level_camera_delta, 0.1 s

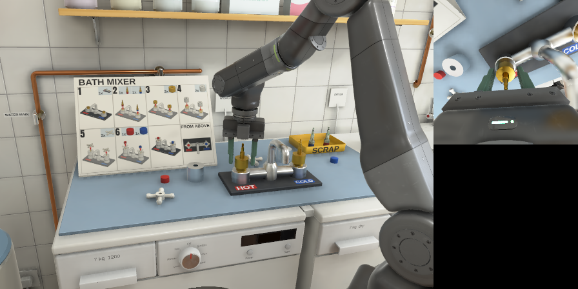R 83 386 895, 0 100 0, 99 0 -12, 50. Base. Camera 471, 1 36 93, 100 -3 0

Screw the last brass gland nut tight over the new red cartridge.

R500500500500450500500 B500500500
